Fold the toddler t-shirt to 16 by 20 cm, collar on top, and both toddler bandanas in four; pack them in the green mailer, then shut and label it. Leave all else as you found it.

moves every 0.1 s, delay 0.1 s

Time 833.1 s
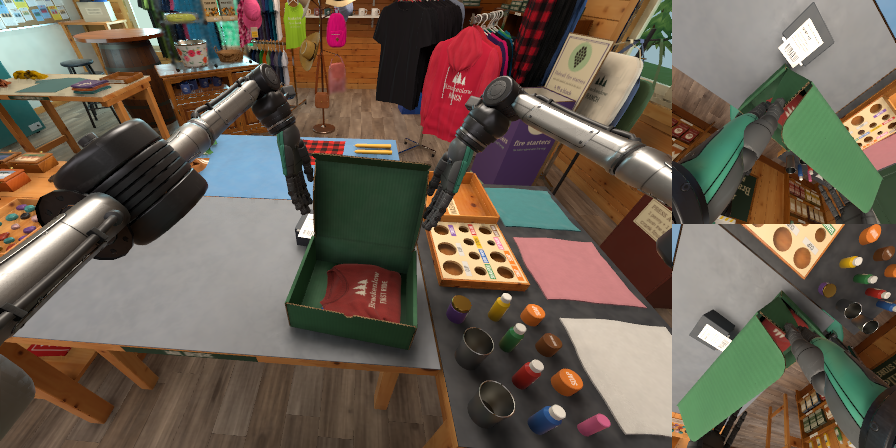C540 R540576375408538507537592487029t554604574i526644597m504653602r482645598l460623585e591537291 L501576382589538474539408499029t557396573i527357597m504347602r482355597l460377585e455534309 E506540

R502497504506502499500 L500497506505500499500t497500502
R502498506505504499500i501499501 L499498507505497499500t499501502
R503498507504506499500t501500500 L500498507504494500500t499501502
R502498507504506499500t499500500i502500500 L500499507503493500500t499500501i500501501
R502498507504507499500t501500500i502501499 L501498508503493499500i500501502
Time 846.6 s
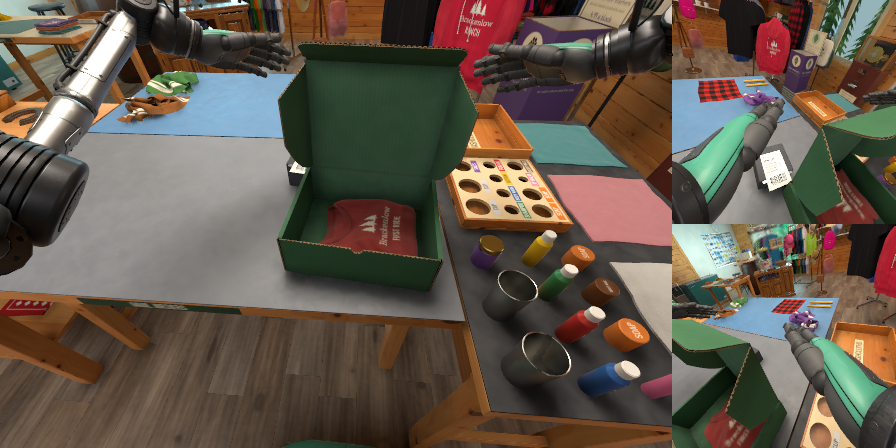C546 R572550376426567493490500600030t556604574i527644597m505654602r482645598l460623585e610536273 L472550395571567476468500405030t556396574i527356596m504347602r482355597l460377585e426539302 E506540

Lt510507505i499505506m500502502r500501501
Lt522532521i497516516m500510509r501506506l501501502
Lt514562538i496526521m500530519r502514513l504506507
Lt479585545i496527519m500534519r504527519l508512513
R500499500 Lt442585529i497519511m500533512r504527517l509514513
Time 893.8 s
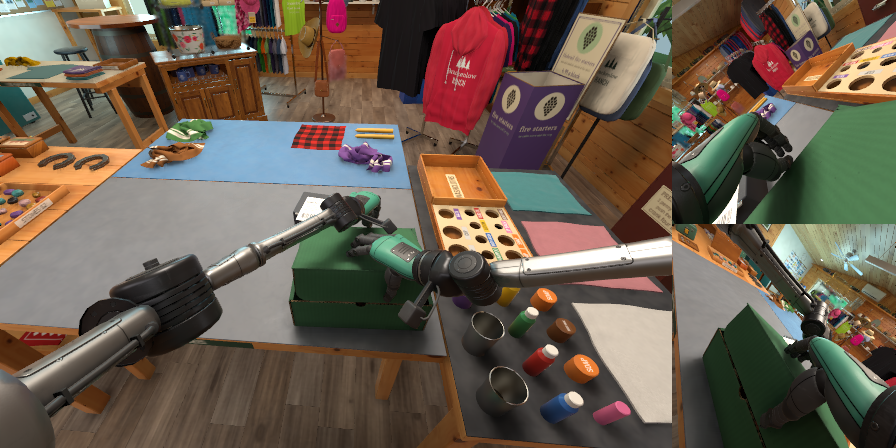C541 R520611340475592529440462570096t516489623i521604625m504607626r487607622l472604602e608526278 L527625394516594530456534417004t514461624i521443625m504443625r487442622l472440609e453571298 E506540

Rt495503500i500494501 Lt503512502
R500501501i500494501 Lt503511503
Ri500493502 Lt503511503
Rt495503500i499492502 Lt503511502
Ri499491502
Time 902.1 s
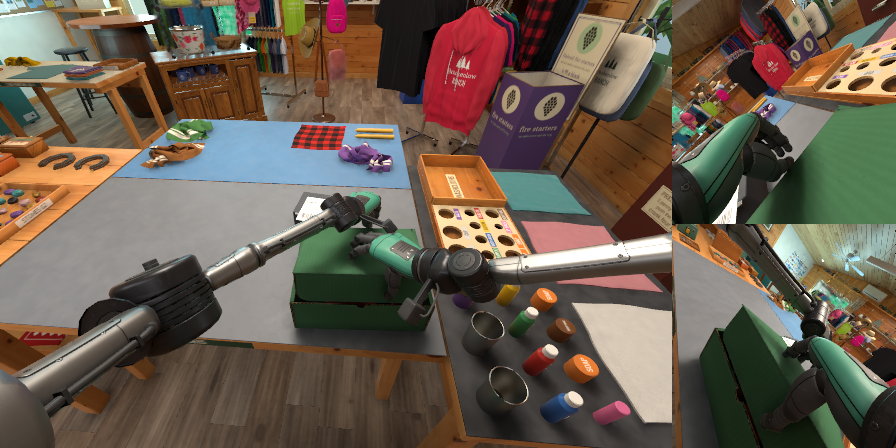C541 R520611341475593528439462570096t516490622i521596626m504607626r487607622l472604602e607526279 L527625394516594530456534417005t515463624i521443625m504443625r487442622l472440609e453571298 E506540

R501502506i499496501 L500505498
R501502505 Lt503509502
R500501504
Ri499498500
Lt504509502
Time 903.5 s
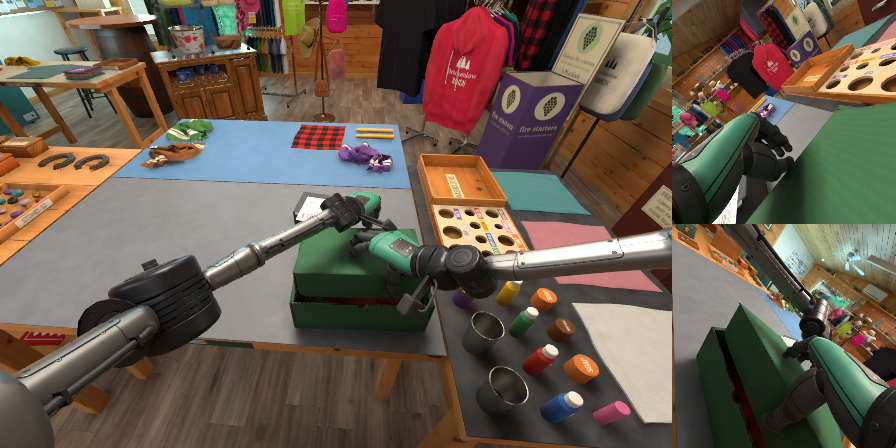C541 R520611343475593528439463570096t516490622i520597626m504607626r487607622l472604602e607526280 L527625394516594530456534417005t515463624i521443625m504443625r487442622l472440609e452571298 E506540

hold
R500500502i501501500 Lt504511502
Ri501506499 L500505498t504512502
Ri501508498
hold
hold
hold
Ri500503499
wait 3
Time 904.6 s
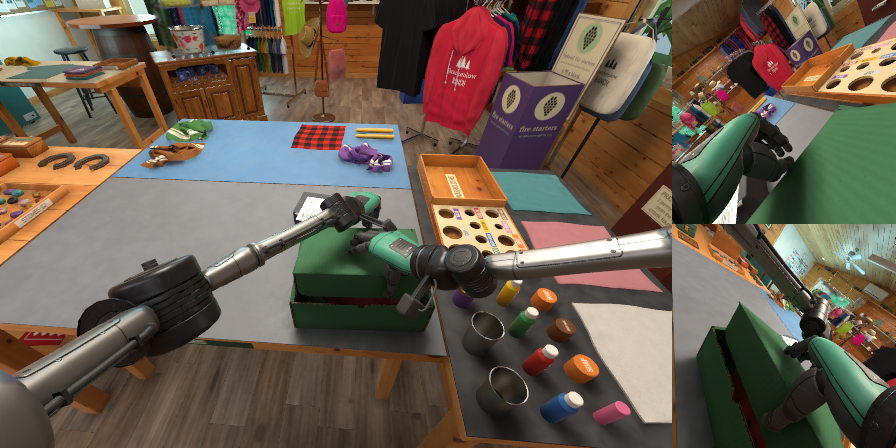C541 R520611343476593528439463570096t516490622i521605625m504607626r487607622l472604602e606525280 L527625394516594530456534417006t515463624i521443625m504443625r487442622l472440609e452571298 E506540

hold
hold
hold
Lt504512502
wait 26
R500500502500499500500
R500501502499499499500
R499502502
R499503501499499499500
R499504501499498498500
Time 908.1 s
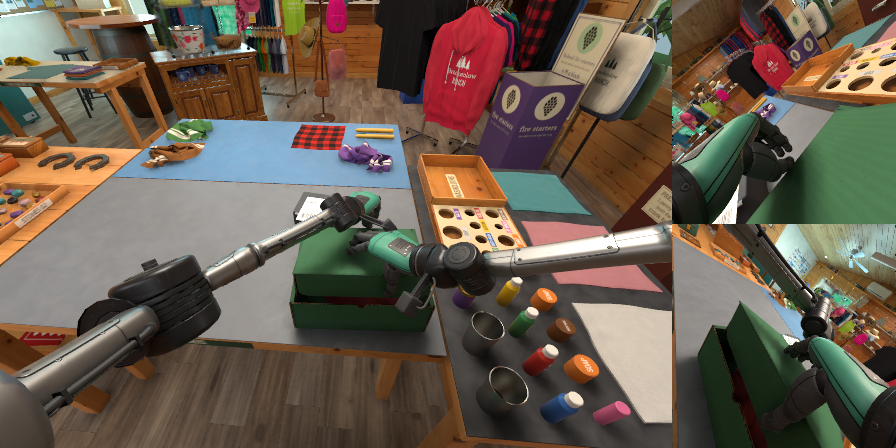C541 R520612343477594525438466570096t516490622i521605625m504607626r487607622l472604602e605524281 L527625394516594530456534417006t515464624i521443625m504443625r487442622l472440609e452571298 E506540

R499503501499498498500
R499503501499498498500
R499504500498498498500
R499504500498498498500
R498504499498498498500
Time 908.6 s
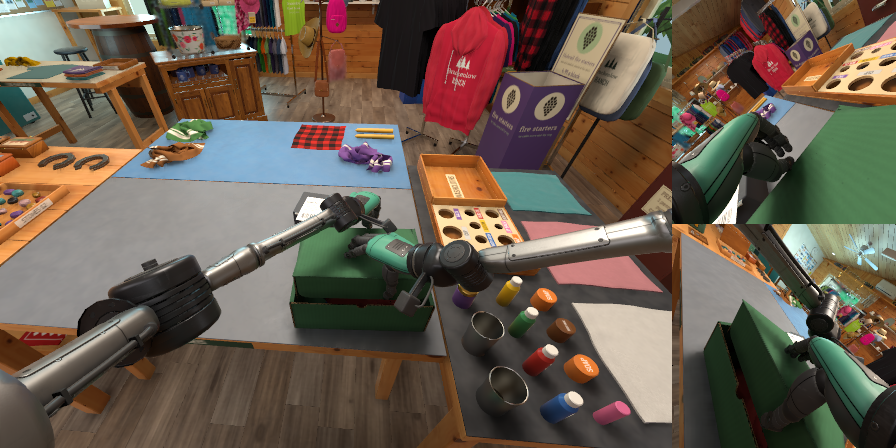C541 R520614342479595523435469569096t516490622i520606624m504607626r487607622l472604602e602521283 L527625394516594530456534417006t515464624i521443625m504443625r487442622l472440609e452571298 E506540

R498505499497498497500
R498505497496497496500
R497504495496497496500i502498501m500499500
R497504492496496496500
R496504489496496495500i503497501
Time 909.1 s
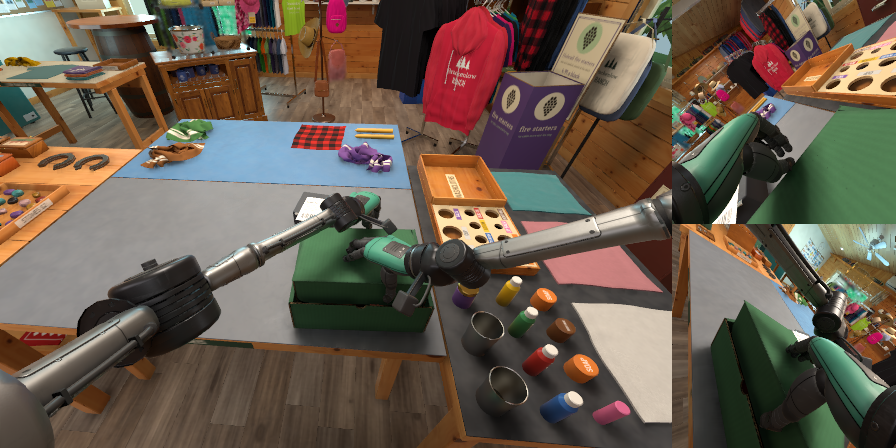C541 R519615340482597519432474569096t517490622i519608623m503608625r487607622l472604602e598517285 L527625394516594530456534417008t516466625i521443625m504443625r487442622l472440609e452571298 E506540

R497504487495496495500i504496502 Lt503509502
R498504489496496496500m501497500 Lt503508501
R498505492497496498500m501498500 Lt502507501
R499507492498496498500t501498501i501497501m501500500 Lt501506501
R499507493t502496501i500497501m500501500 Lt501505501
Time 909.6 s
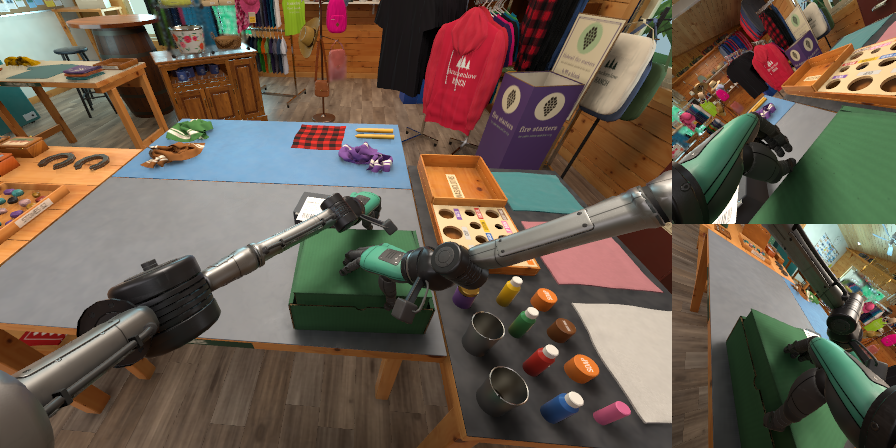C541 R518618335486598512427481566096t513491623i523605624m504606625r487607622l472604602e593513287 L527625393516594529456534417009t517467625i521443625m504443625r487442622l472440609e452571298 E506540

R499508494499498499500 Lt500505501
R499509495500498500500 Lt500504501
R500508497i499499500 Lt500503501
R500507498t501500500 Lt500501501
R500506499 Lt499500500
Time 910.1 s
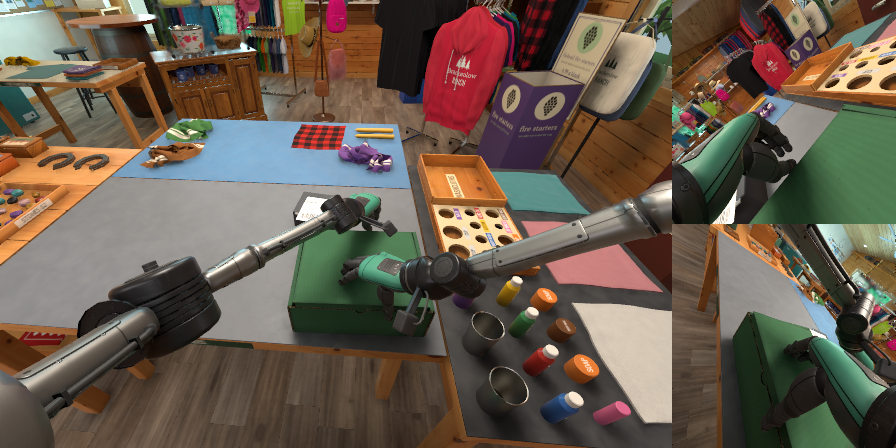C541 R518621333486598512426481564096t515488623i522604624m504607625r487607622l472604602e594516287 L527626393516594530456534417010t516468626i521443625m504443625r487442622l472440609e452572297 E506540

R500506499 Lt499499500
R500505499499500499500m500499501
R500505499i500501500m500498501 Lt499499499
R500504500 Lt499499499
Lt500498499
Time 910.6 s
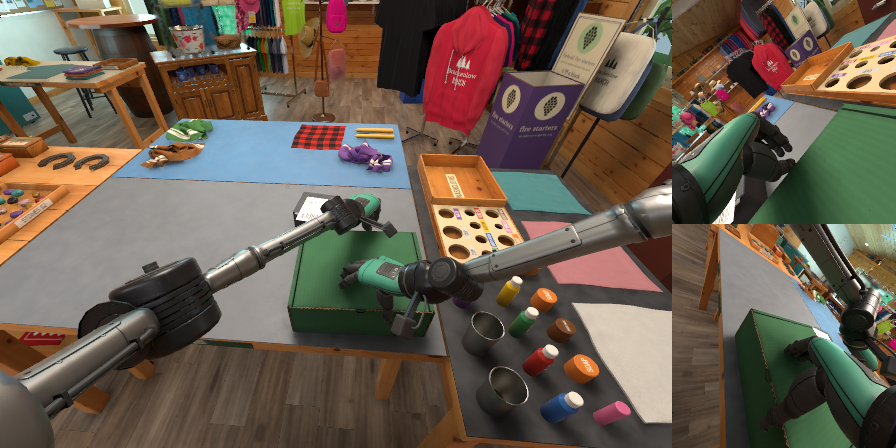C541 R518624332486598512426482564096t515488623i521606624m504608625r487607622l472604602e593518288 L527626393516594530456534417008t515466625i521443625m504443625r487442622l472440609e452572297 E506540

R500501500m500497500 Lt500498500
Lt500498500
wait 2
R500496500 L500493501t500502500i500497500m500497500r500498500l500497500
R500491500m501497501 L500486503t500508500i500492500m500492500r500492500l500492500
R500486500m500499501 L500480504t500513500i500487500m500487500r500487500l501489500
R500485500m500501500 L500478503i500489500l500489500
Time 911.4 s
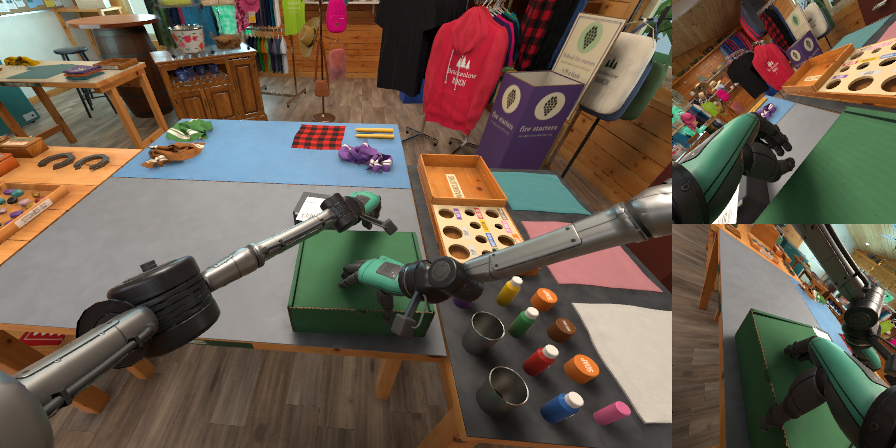C541 R518622332487598511426482564096t515488623i521605624m504605626r487607622l472604602e593515287 L527623394516594530456534417016t515468625i521438625m504437625r487437622l472435609e451571298 E506540

R500484501500499501500 L500478501501500500500
R499484501 L498480500502501499500m500498500
R500485500m500501500 L493481498504502498500
R500486500501499501500 L487481497505502496500t500501500
R501487500501497502500 L478482495506502495500e465503495
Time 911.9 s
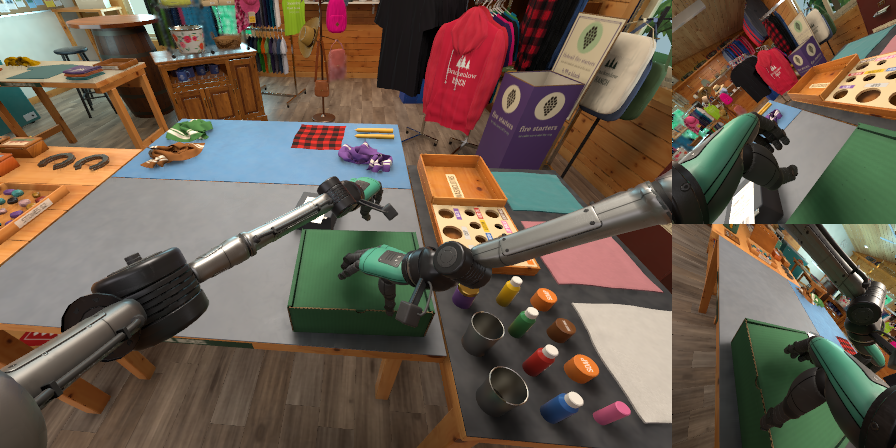C541 R518614333485598511425482564096t515488623i521605624m504606626r487607622l472604602e594510285 L525612394518593533455538419033t515477625i521429625m504429625r487429622l472426609e444570298 E506540

R503488501502496503500 L471483493507503495500
R506489502503495504500 L465484492507504496500
R509491503503494505500 L462487492507503496500
R512490506503493505500 L461489493507503495500
R514491508502493505500 L462493494507503495500
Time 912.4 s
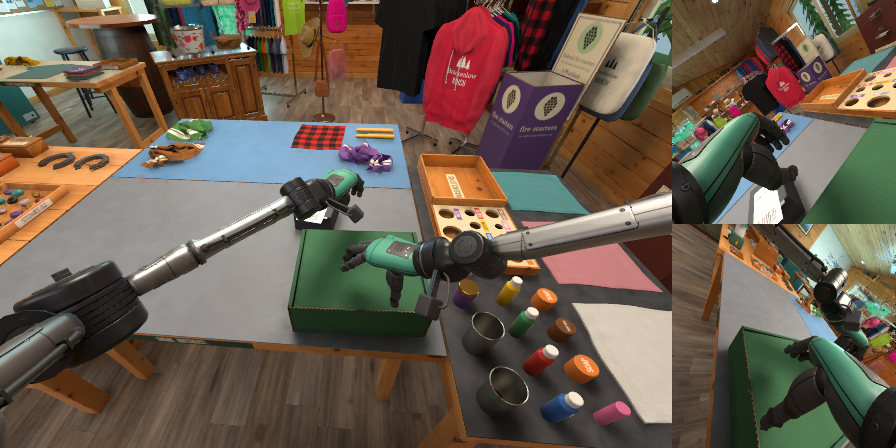C541 R520609334478597514421474556096t515488623i521605624m504606626r487607622l472604602e606516278 L510604391527586543455551426034t515478625i521429625m504429625r487429622l472426609e424572292 E506540

R516492509503494505500 L463496496507504495500
R518493510503494505500e528542474 L465499498507504495500
R520494511503494505500e525545474 L467501499507503495500
R524495512502495505500e517540478 L468502499506503496500
R523495513503494505500 L469503499506503496500
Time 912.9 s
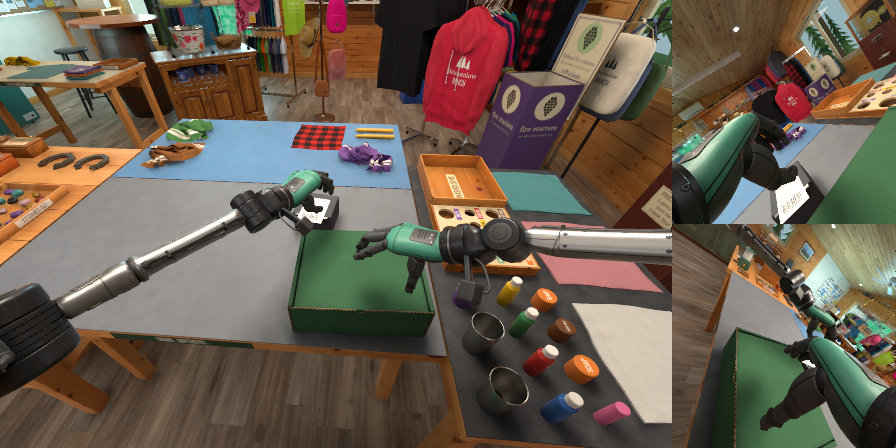C541 R530604339468594516418465545096t515488623i521605624m504606626r487607622l472604602e618534267 L491603390537577552456564437034t515478625i521429625m504429625r487429622l472426609e410571285 E506540

R523495513503494505500 L469502500506503496500
R522497512503495505500e503524490 L471506499506502496500
R522497512502496505500e501522493 L472505500506502496500
R520498512502496504500e499519495 L475506500505502497500
R519499512502496503500e497517499 L477505501504502497500
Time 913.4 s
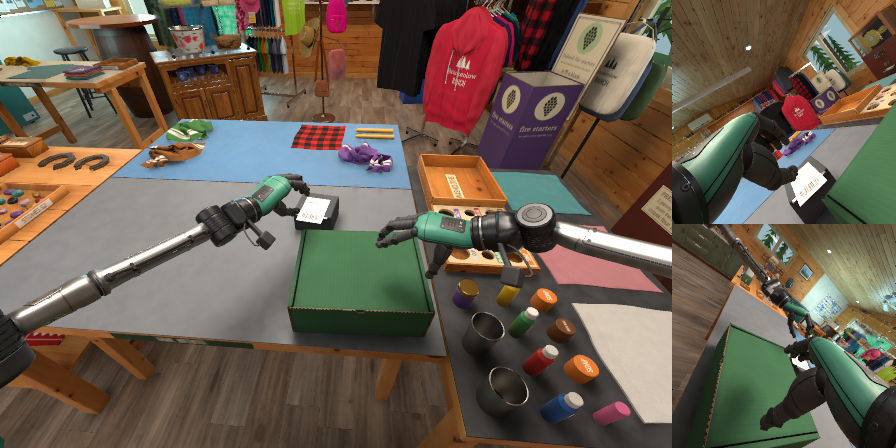C541 R540603345460590517418457536096t515488623i521605624m504606626r487607622l472604602e620546262 L478604390544569558458572445034t515478625i521429625m504429625r487429622l472426609e403570280 E506540

R517500511502496503500e497515498 L481505502504502497500
R514501508501497502500e497513500 L483506501503502498500
R508500505e498508500 L490503501
hold
R501499500 L500499500500500499500
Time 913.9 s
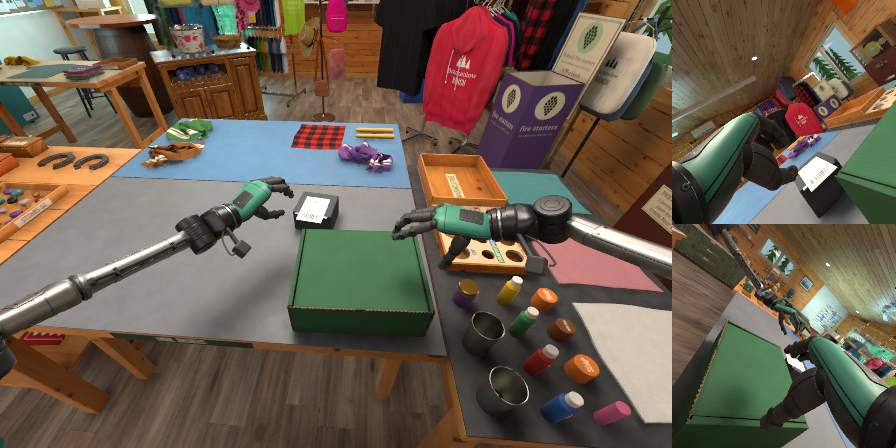C541 R547602349456588517417453531096t515488623i521605624m504606626r487607622l472604602e619551262 L470606391548565559459576450034t515478625i521429625m504429625r487429622l472426609e402568279 E506540

hold
hold
hold
L500499500
R500499500e501503500 Le498505499
Re503506500 Le495507499
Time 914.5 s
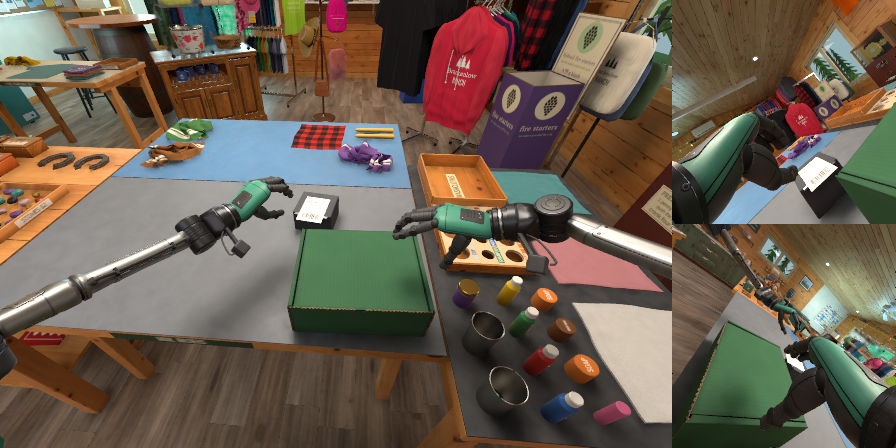C541 R547602349457588517417453531096t515488623i521605624m504606626r487607622l472604602e619551262 L470605391548564560460577450034t515478625i521429625m504429625r487429622l472426609e402568279 E506540

Re504508500 L501500499e493510500
Re504509499 Le492509500
Re505510499 L500498500e492510500
R500498500e505511499 Le491511501
R500498500e505513500 Le491512501
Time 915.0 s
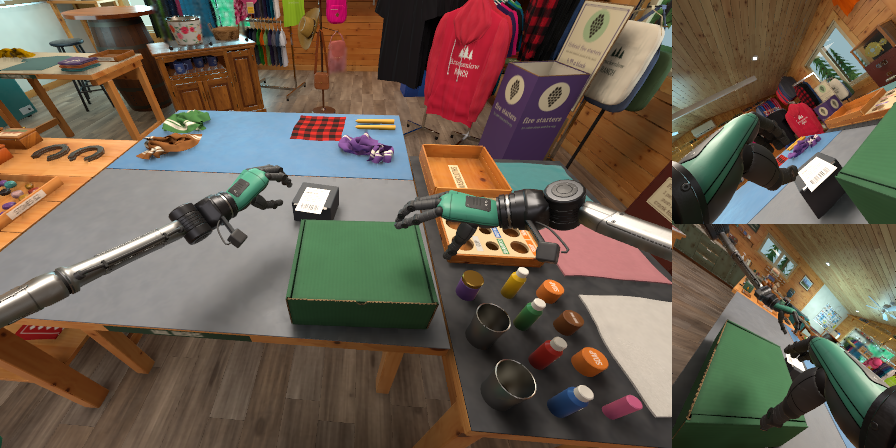C543 R547594347457589517417453532096t515488623i521605624m504606626r487607622l472604602e621548259 L470598388548565559460576450034t515478625i521429625m504429625r487429622l472426609e398566277 E506540

Re505514500 Le491512501
Re505514500 Le491511501
Re505514500 Le491511502
Re505515500 Le491512502
Re505516500 Le491512502
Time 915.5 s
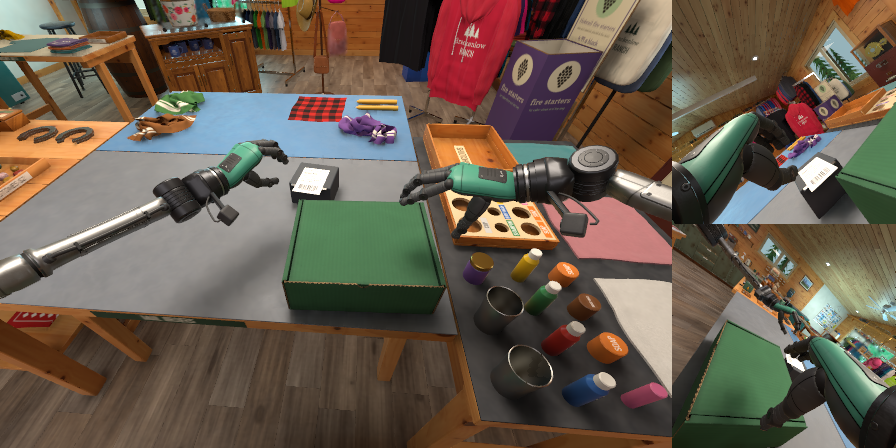C545 R546580343457589517417454532096t515488623i521605624m504606626r487607622l472604602e623541255 L469584384548565559460576449034t515478625i521429625m504429625r487429622l472426609e393558274 E506540

Re505516501 Le492512502
R500500500e504515501 L500499499e493510502
Re503513501 Le494508502
Re503511501 L500500499e495507502
Re502509501 L500501500e496506502
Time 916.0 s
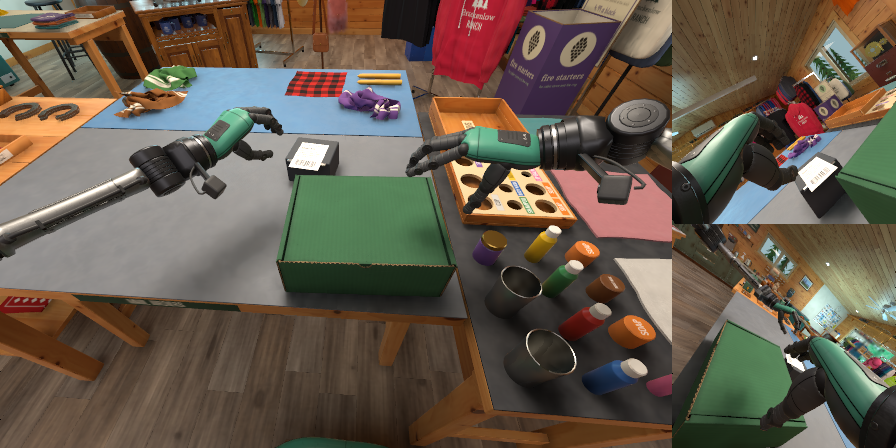C547 R546570339457588517417453531096t515488623i521605624m504606626r487607622l472604602e625538251 L469574380548564559460576450034t515478625i521429625m504429625r487429622l472426609e389553271 E506540

R500501500e502508501 Le497505502
L500500500
R500501500
hold
hold
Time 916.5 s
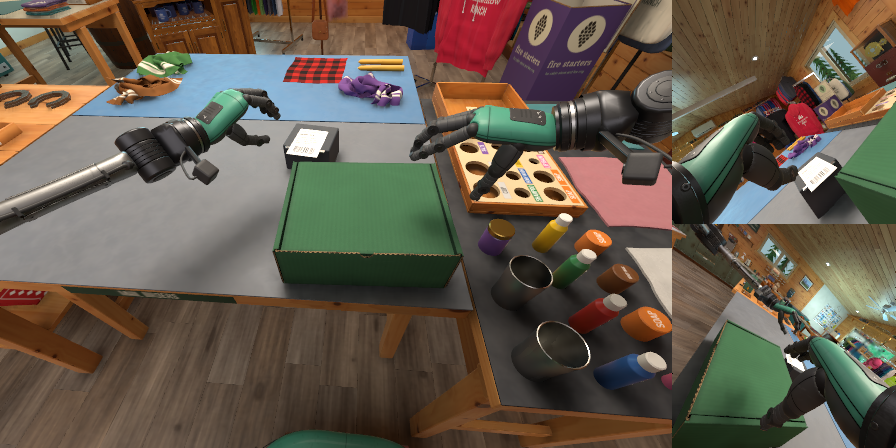C548 R546566337457588517417453531096t515488623i521605624m504606626r487607622l472604602e625535250 L469570379548564560460577450034t515478625i521429625m504429625r487429622l472426609e388550269 E506540

hold
hold
hold
L501505502
L503510504
L504514506
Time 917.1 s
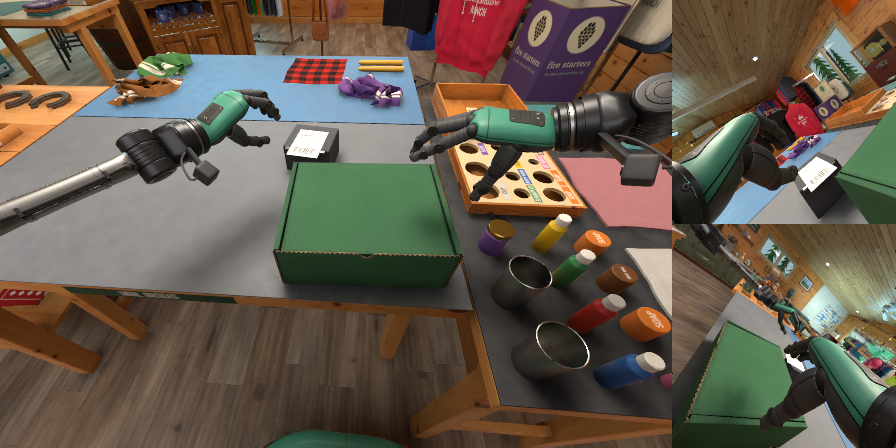C548 R546566337457588517417453531096t515488623i521605624m504606626r487607622l472604602e625536250 L470572379548564559460577450034t515478625i521429625m504429625r487429622l472426609e389551270 E506540

L504516507
L505518508
L505521508
L506522508
L506522508
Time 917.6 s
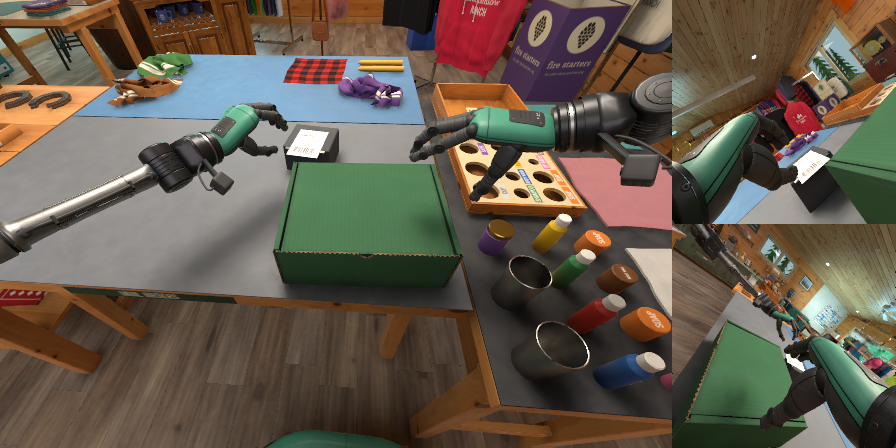C548 R546566337457588517417453531096t515488623i521605624m504606626r487607622l472604602e625536250 L472581383548564559460576450034t515478625i521429625m504429625r487429622l472426609e394557273 E506540

L506522508
L505521508501500501500
L505520507
L505519505
L504516504
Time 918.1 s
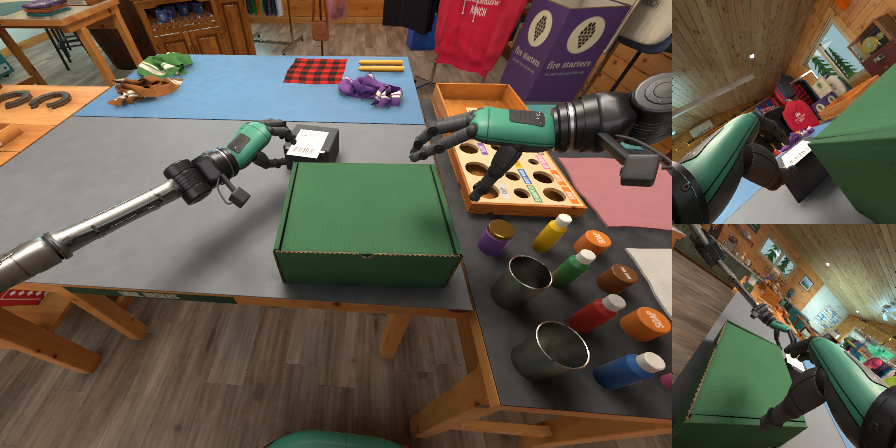C548 R546566337457588517417453531096t515488623i521605624m504606626r487607622l472604602e625536250 L475592387548564560459577450034t515478625i521429625m504429625r487429622l472426609e400563276 E506540

L503512503
L501507502
L501503501
hold
hold
